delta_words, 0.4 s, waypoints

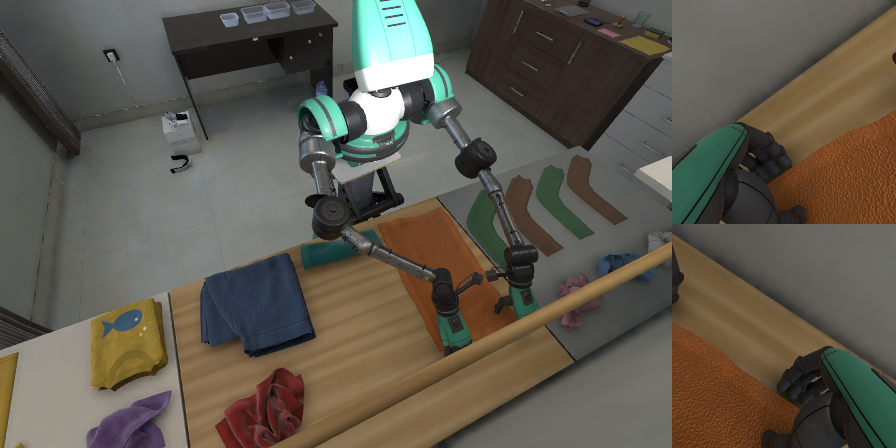R 342 920 285, 8 100 5, 36 2 -93, 42, tips 15 18 125, 21 75 125, 4 75 125, -13 76 122, -28 78 109. L 511 921 344, -10 100 -2, -36 -1 93, 42, tips 15 -18 124, 21 -75 125, 4 -76 125, -12 -76 122, -28 -78 109. Base. Camera 1738, 1 80 61, 100 -1 0

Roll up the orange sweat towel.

R right 1 down 5 open 1t500500500i500500500r500500500l500500500 L left 1 down 4 close 1t500500500i500499500m501499500r500500500 B500500500
